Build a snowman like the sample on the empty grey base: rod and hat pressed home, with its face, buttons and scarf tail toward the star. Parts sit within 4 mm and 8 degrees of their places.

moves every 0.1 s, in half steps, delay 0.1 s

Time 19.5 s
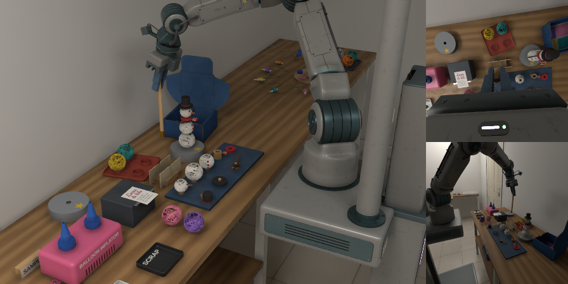C527 R455659638474595516551500586011e559585634

R415534440502490501500
R414532437502490501500
R413532439499490502500e412544488
R415534440499490502500e414546485
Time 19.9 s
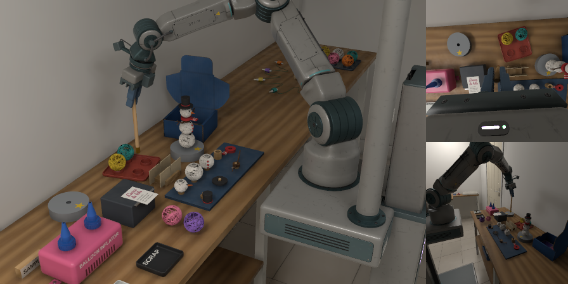C527 R437667625473595514545500589011e540591632

R417534441500492500500e414546478
R416532438500492500500
R414534437502490501500
R415534440501490503500
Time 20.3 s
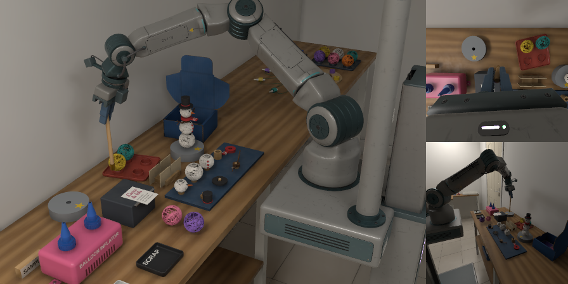C527 R419674612472595512539500592011e521601628

R415532440499490502500
R417532441499490502500
R422532444502492501500
R438524455502494501500
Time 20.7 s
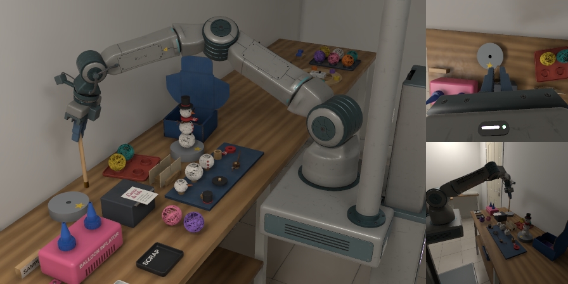C527 R401682599471595509532500595011e504613617

R456516469500494500500
R478506486
hold
R501498503501500503500
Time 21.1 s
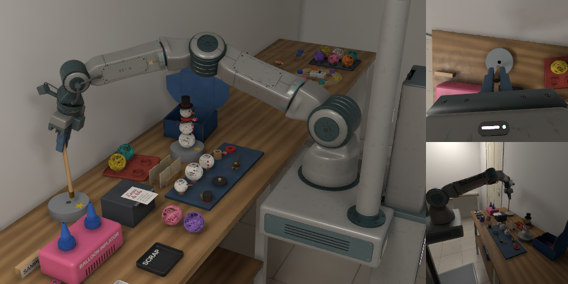C527 R393685593471595509529500596011e495621608

R501500503
hold
R500502500
R489510510
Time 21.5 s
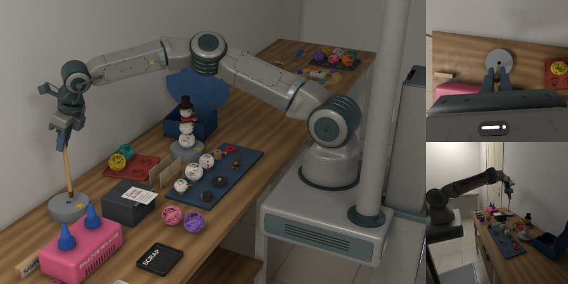C527 R393685594470595509529500596011e496620608

R477522516498500499500
R481528514
R492526505
R499520502
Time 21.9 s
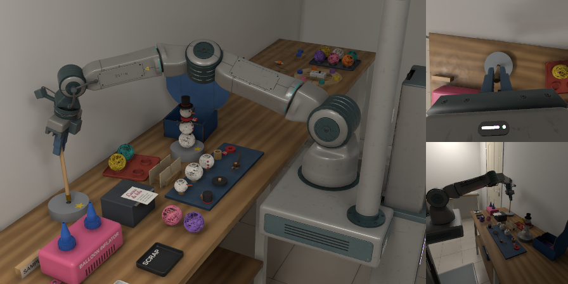C527 R390690596471595508529501596011e493625607

R500520500
R500514500
hold
hold
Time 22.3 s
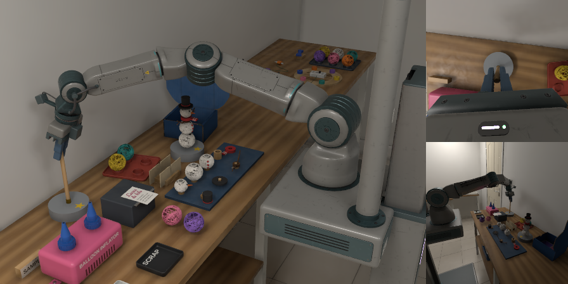C527 R390693596471595508529501596011e493627607

hold
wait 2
R500512500
R500524500
R500528500
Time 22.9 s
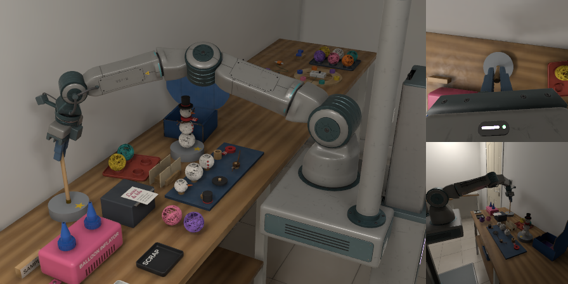C527 R390695596471595508529501596011e493627607

R502518501
R503512499
hold
hold
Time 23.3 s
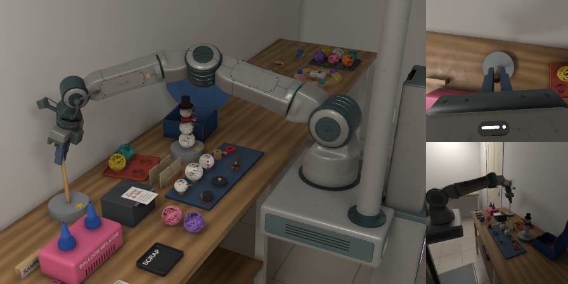C527 R390697596470595509529500596011e493628608

R499504502
R499500502
hold
hold
R500498500500502500540
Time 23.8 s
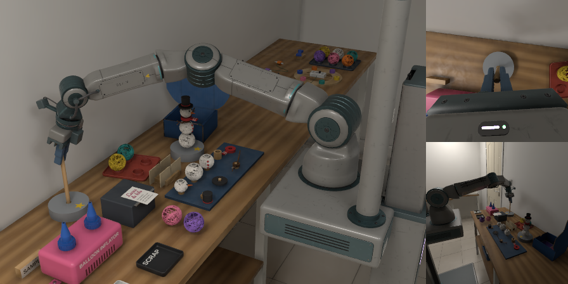C527 R390697596470595509529500596011e493628608

R500498500500502500540
R500500500498500499540
R502500501498500499521
hold
